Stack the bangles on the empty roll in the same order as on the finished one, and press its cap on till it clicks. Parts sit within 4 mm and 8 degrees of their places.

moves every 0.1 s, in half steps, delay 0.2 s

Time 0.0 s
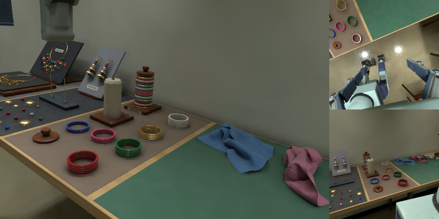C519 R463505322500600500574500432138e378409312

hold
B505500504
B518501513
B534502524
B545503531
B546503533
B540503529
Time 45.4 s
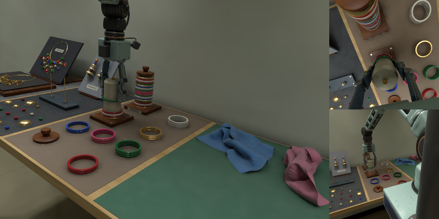C519 R459566462500600499579500438071e437446391

R500524500e504512507
R500514500e503506503
R500506500
hold
hold
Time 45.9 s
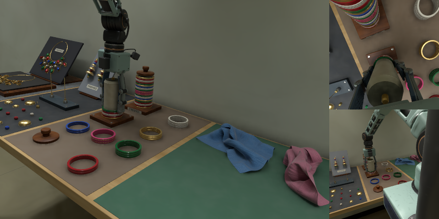C519 R459574462500600500579500438070e440451393

R500500500500500500519
hold
hold
hold
R501500502
R508496509
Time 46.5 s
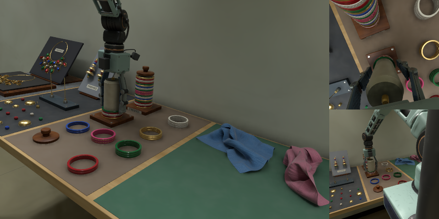C519 R459574462500600500579500438090e440451393

R517492520
R530488538
R543484547
R558480537
R567480511
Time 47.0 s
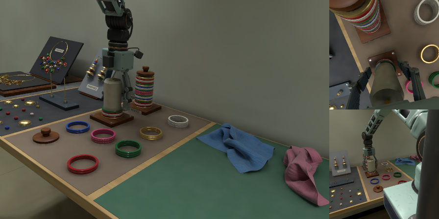C519 R463572466500600500579500438090e441454395

R570484472
R570488440
R563494420
R557500410
R547508407
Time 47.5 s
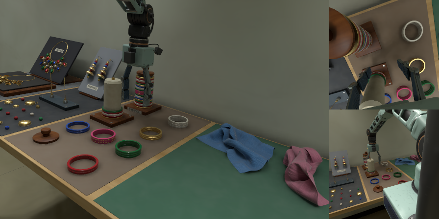C519 R480568465500600500579500438090e447458393

R542514407
R532522420
R526526435e523494465
R516524463
R506520482
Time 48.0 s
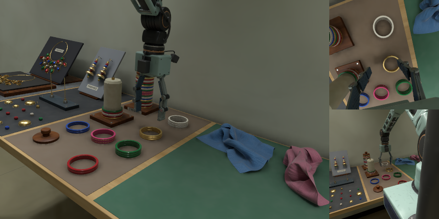C519 R493571441500600500579500438090e454450379

R502512496
R500506497
hold
hold
hold
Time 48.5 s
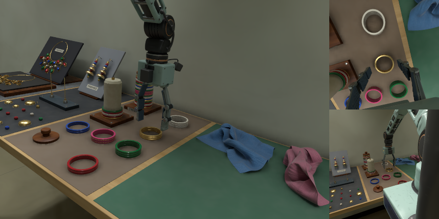C519 R495575436500600500579500438090e456451377

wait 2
R500510500
R500518500
R500524500
R500522500
R500518500
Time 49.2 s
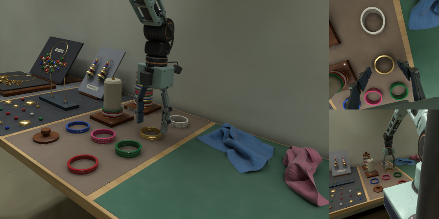C519 R495577436500600500579500438090e457452377

R501510502
hold
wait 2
R500500500500500500478
hold
hold
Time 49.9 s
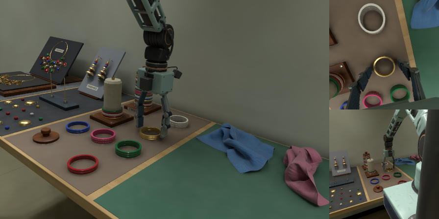C519 R495581436500600500579500438090e458454378

hold
hold
hold
R500494500
R500482500500500500496
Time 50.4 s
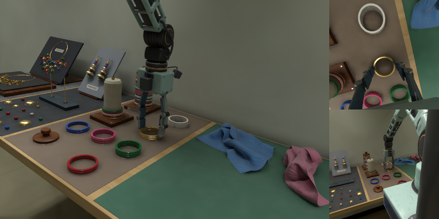C519 R495581436500600500579500438071e458454378

R496460501
R493436504
R487416509
R476406515
R462406527
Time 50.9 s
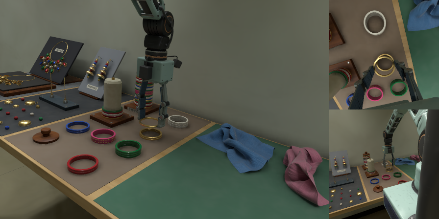C519 R494570437500600500579500438070e455449376

R452412536
R443424544
R434436549
R425450554
R421466559
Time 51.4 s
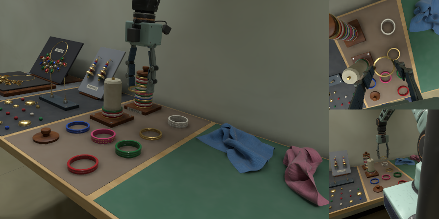C519 R482547445500600500579500438070e445438375

R423482558
R432498550e481506524
R450508537
R471512522
R486510512
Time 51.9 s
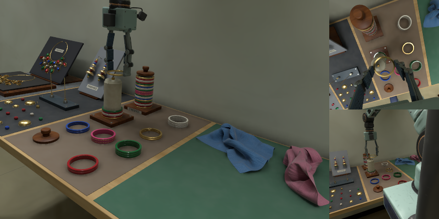C519 R462541460500600500579499438070e436436382

R494504505
hold
R498500501
hold
hold
hold
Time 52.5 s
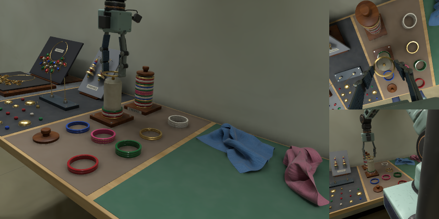C519 R459543462500600500579500438070e435438384

hold
R500514500
R501526502
R501534502
R500538500
R500552500502500499500
R501564502
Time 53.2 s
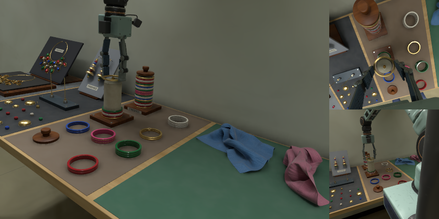C519 R459547462500600500579500438070e436439385

R501572502
R500572500
R500562500
R500548500
R500530500
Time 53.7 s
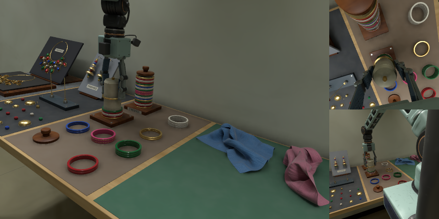C519 R459564462500600500579500438070e438446390

R500518500
R500508500
hold
hold
R502500499500500500519
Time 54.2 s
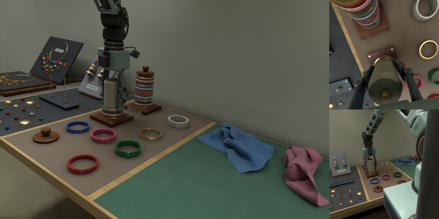C519 R459572462500600500579500438070e439450393

hold
hold
hold
R497498500
R492496491
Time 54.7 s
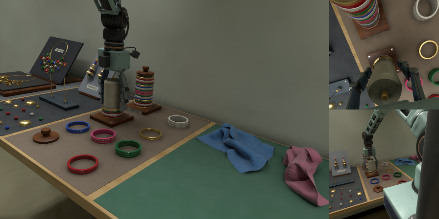C519 R459572462500600500579500438089e439450393

R483496480
R468494459
R452494444
R439500428
R434508425e476456468
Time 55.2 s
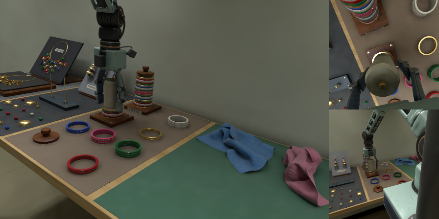C519 R455571458500600500579500438089e438445390

R440516433
R452522444
R469520463
R483514480
R492508494
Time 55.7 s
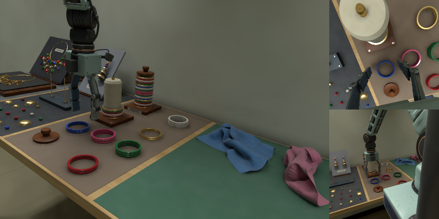C519 R440574439501600501579500438089e431435383

hold
R499500498
R499500498
hold
hold
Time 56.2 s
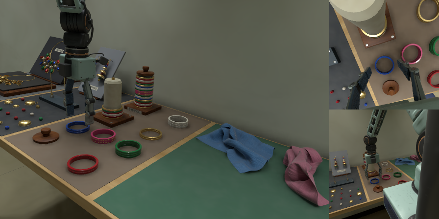C519 R437576437500600500579500438089e430435384

hold
R499508498
R497518497
R496522495
R497522497
R499518498
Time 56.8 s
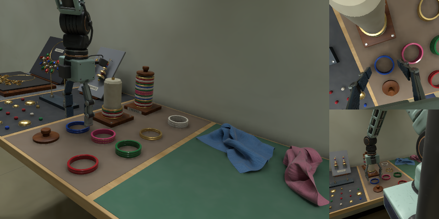C519 R437578436500600500579500438089e430435385

R500512500
hold
hold
hold
R500500500500500500478
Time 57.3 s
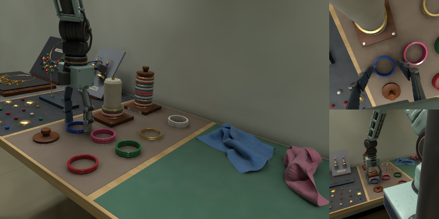C519 R437582436500600500579500438089e431437387

hold
hold
hold
hold
hold
R500492500500500500494
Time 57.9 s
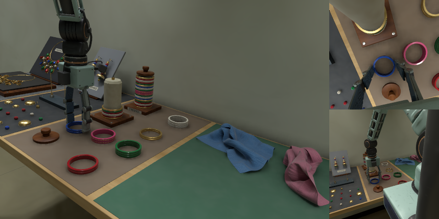C519 R437582436500600500579500438072e431437387

R500478500
R503454503
R505428506
R510408512
R517396520
R526394530
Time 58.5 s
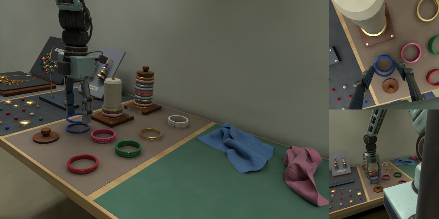C519 R437572437500600501579500438072e429432381

R534402540
R544414552
R557430564
R562458570e536536533
R561490569
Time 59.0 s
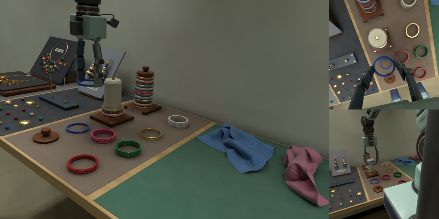C519 R445545446500600500579500439072e427426374

R548512554
R530516535
R513512518
R506506508
R503504503
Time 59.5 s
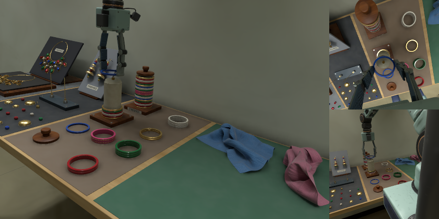C519 R458542461500600500579500438072e434436383

hold
hold
hold
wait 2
R500512500
R500524500
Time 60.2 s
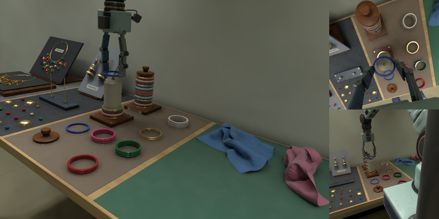C519 R459543462500600500579500438072e435437384

R500534500
R500538500
R500550500
R500560500
R500568500
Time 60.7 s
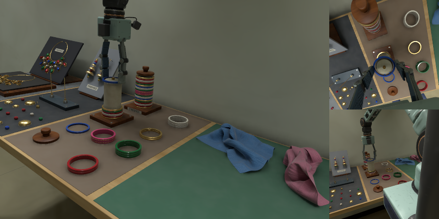C519 R459549462500600500579500438072e436440385

R501568502
R501558502
R500546500
R500530500
R500518500
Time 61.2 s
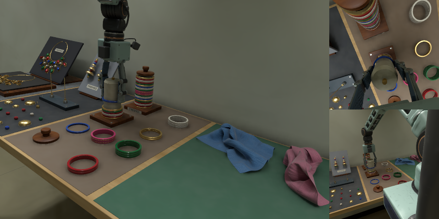C519 R459566462500600500579500438072e439447391

R500508500
hold
hold
hold
R500500500500500500518
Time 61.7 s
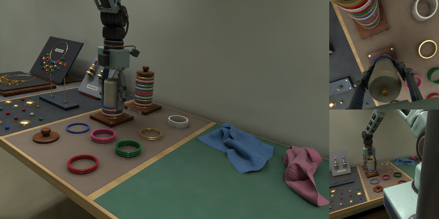C519 R459571462500600500579500438072e439449392

hold
hold
hold
hold
hold
R504498505
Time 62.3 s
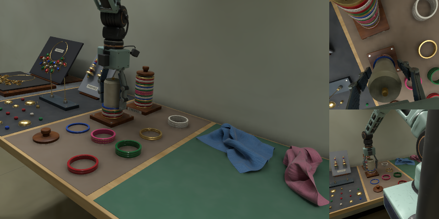C519 R459571462500600500579500438090e439449392

R512494514
R522492526
R532488538
R549486539503500497500
R569490525505500496500
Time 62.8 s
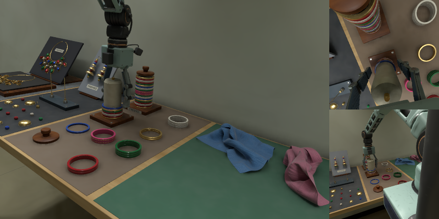C519 R462570466500600500579500438090e440451393

R587494507505500496500
R601498495506500495500
R605502484508500494500
R604504480508500494500
R604508477508500494500
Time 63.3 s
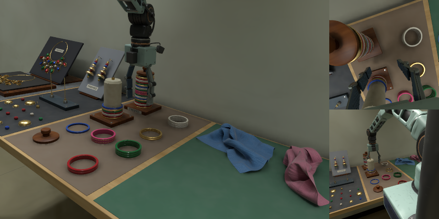C519 R484568470503600504579500438090e446460394

R601512477506500495500e543534474
R595516479506500495500
R582518482505500496500
R558518488
R536514493
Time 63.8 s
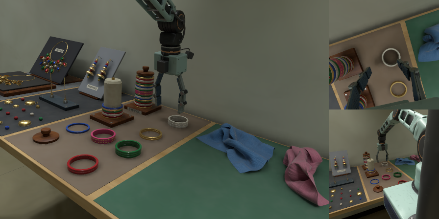C519 R510571464508599510579500438090e458469389

R517510499
R507504502
hold
R500500500
R500500500
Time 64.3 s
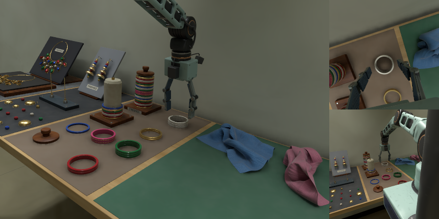C519 R518574463508599510579500438090e461476389

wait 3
R500510500
R500518500
R500524500
R500522503502500499500
R500518503
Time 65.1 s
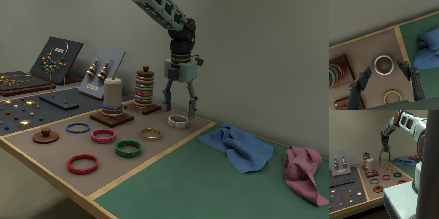C519 R518576463508599510579500438090e461477389

R500512500
hold
hold
hold
R500500500500500500474
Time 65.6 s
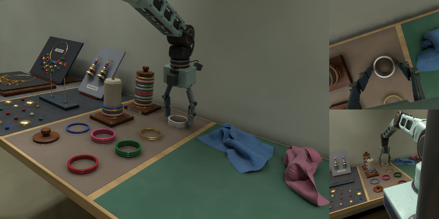C519 R518580463509599511579500438090e461479389

hold
hold
hold
hold
hold
R500498500
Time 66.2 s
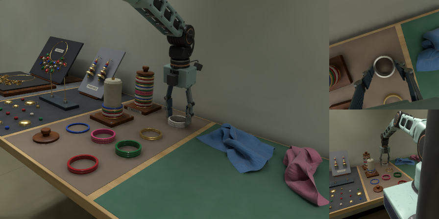C519 R518580463509599511579500438071e461479389

R497486500500500500490
R492470499
R473448499
R452430499
R432420497
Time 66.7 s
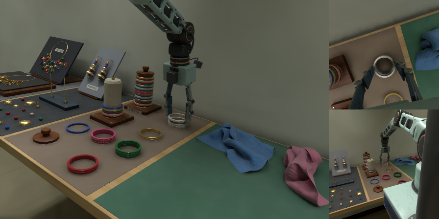C519 R517577463509599511579500438071e461476389

R419420498
R414424497
R411428497
R407434498
R402438499
